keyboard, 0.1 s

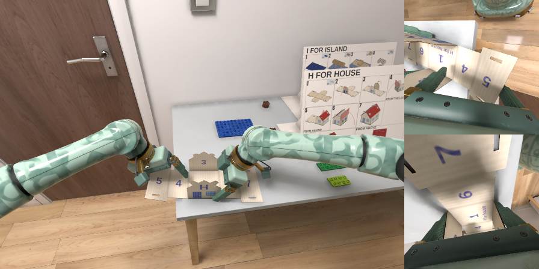R 44 520 317, -48 88 1, 0 1 -100, 102. L -107 507 321, 39 92 2, -92 39 -1, 110. Base. Head -9 44. Camera 537, 0 70 71, 100 0 0

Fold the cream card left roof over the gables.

R> x2 L> d10 r16 i1 q1 x1
